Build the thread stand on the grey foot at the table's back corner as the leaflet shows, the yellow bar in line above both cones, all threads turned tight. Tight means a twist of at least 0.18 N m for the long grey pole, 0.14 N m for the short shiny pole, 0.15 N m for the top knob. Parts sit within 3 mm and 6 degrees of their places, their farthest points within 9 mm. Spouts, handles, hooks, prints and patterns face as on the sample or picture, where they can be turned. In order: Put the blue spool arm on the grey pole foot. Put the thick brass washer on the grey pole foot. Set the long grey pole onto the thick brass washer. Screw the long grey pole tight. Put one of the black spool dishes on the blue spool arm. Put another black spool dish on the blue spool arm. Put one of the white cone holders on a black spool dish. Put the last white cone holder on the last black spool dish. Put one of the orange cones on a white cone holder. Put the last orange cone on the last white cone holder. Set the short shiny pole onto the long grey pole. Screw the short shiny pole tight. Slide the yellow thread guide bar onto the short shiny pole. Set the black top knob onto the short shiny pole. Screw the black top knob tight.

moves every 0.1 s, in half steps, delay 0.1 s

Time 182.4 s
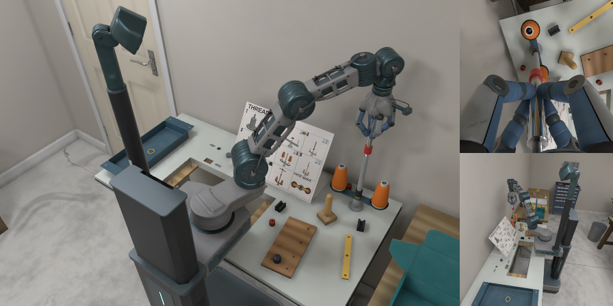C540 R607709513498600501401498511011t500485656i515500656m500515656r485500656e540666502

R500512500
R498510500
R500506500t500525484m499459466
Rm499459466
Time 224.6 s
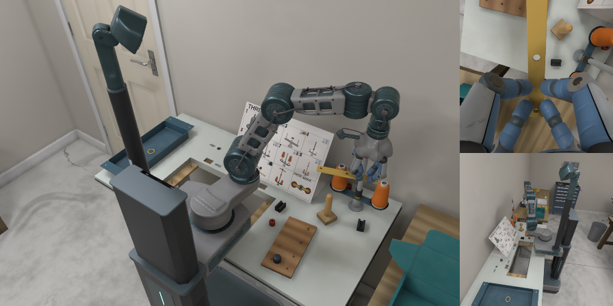C540 R590711471496600502582502558022t500480657i521500657m500520657r479500657e525659492

R493442572502420492500t500525485i465500476m500464475r536500476
R496454569502424492500i464500475m500463474r536500475
R494456566499424494500t500526484i463500474m500462473r537500474
R491456570497424493500t500527483i462500473m500461472r538500473
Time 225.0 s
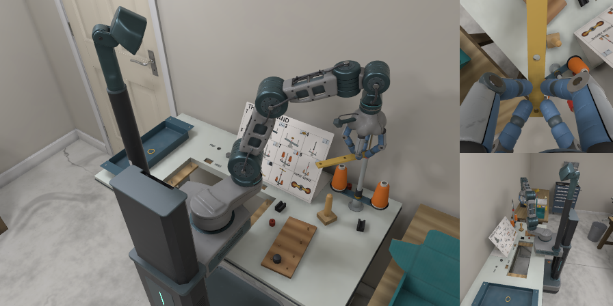C540 R589700486501600501537498593022t500480657i521500657m500520657r479500657e521657497

R491456570497424493500i461500472m500460471r539500472
R494456568497424493500t500528482i460500471m500460470r540500471
R492456566497424493500t500529482i460500470m500459469r541500470
R492458566497424493500t500529481i459500469m500458468r541500469
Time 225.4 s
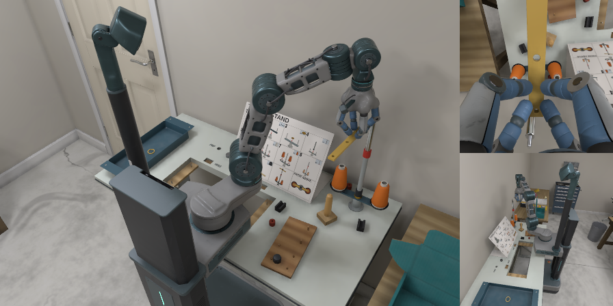C540 R588691500506600500482501598022t500480657i521500657m500520657r479500657e518656500

R492458566495426493500t500530481i458500468m500457467r542500468
R495460562493428492500
R501466555493426494500
R507476546495426497500e524508513
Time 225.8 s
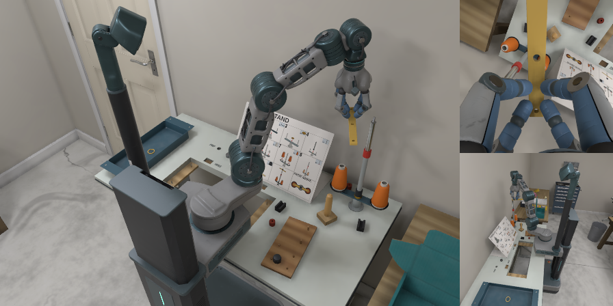C540 R587682514511599500433507574022t500480657i521500657m500520657r479500657e520656502

R515488534495424497500e527508510
R519496526495422497500
R524502513495424497500
R528510504494428499500
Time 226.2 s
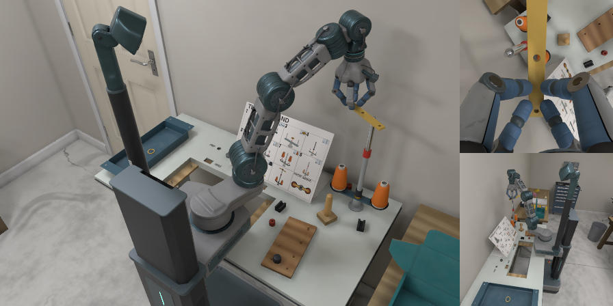C540 R591681519512599502404511527022t500480657i521500657m500520657r479500657e526658503

R526512503494434499500e525504479
R524514503496442499500e525502470
R516518499497462503500e523504476
R510522500499482506500e519506488
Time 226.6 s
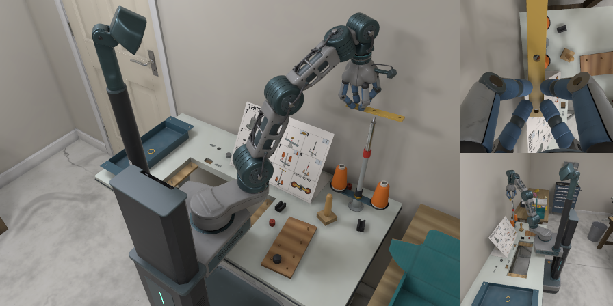C540 R595684520510599503402511486022t500480657i521500657m500520657r479500657e532659498

R503516503499494506500e509504494
Re502502498
hold
hold
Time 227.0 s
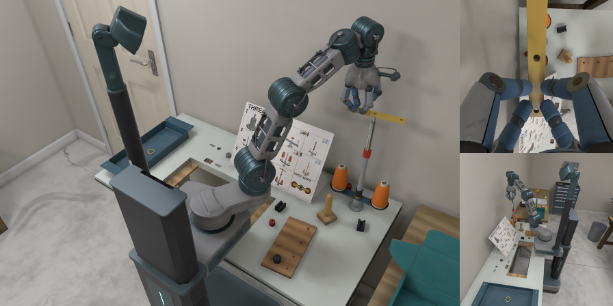C540 R596686520508600503402508483022t500480657i521500657m500520657r479500657e533660498

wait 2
R500500500
R500502502500498502500
R500506502497496503500
R502510500
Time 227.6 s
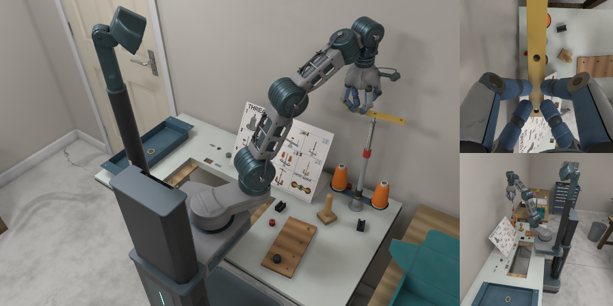C540 R596687520506600502402507482022t500480657i521500657m500520657r479500657e534660498

R500512500497500503500
R500510500
R502510500499500504500
R502510500499500504500
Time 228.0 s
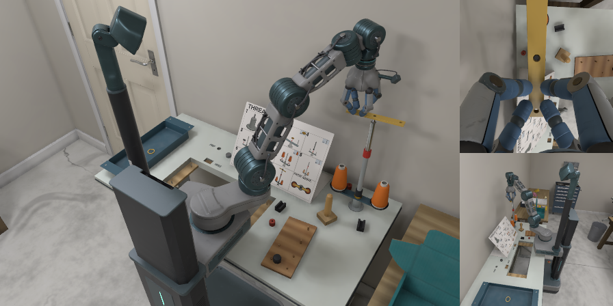C540 R596689520504600501402504482022t500480657i521500657m500520657r479500657e534660498

R500512500499500504500
R500512500
R500510500500500502500
R502510500499500504500
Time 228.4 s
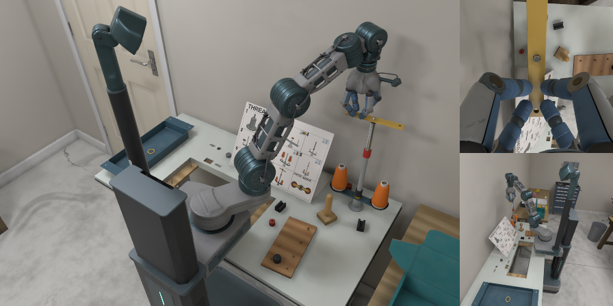C540 R596692520502600501402502482022t500480657i521500657m500520657r479500657e535660498

hold
R500502500
hold
hold
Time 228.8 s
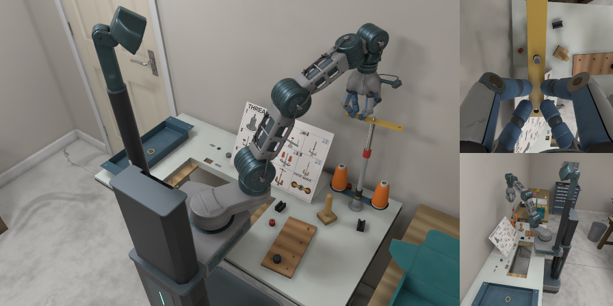C540 R596693520500600500402500482022t500480657i521500657m500520657r479500657e536661499

hold
Rt500528482i460500470m500460469r540500470
R500500500t500515490i475500484m500475484r525500484
R500498500t500496498i500500497m500500497r500500497
R500494500t500486501i513500501m500514501r487500501
R500482500501500494500t500484502i516500501m500516501r485500501
R498472498502502490500t500489502i514500502r486500502
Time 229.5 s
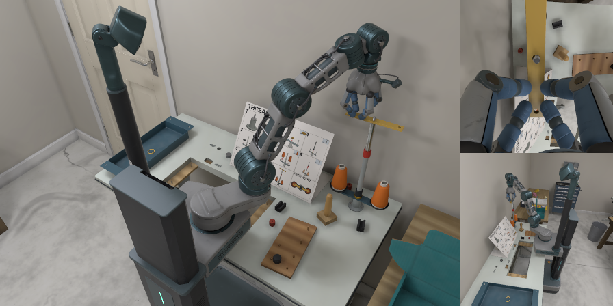C540 R596692520501600500402501482036t500471656i526500656m500526656r474500656e535661499

R490470490502514488500t500497501i506500501m500506501r494500501
R482478478503528486500m500501500r499500500
R473486464504546482500t500501500i499500500
R465490452506560481500i499500500m500499500r501500500
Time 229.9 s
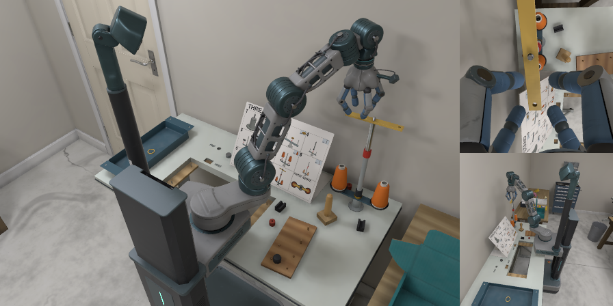C540 R595687518509600501401509492052t500465658i535500657m500536658r465500657e530658497

R458492446510570480500
R458494446512572480500
R458496446515572479500
R461500445517574479500
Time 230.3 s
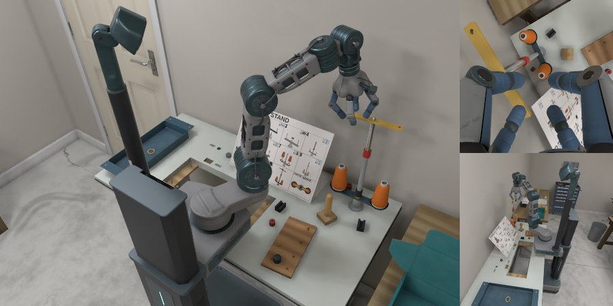C540 R586685506526597500414523546050t500465658i535500657m500535657r465500657e503653494

R461510445520576484500
R465520445523578487500
R473532445527580489500
R477542446528580494500e455510519
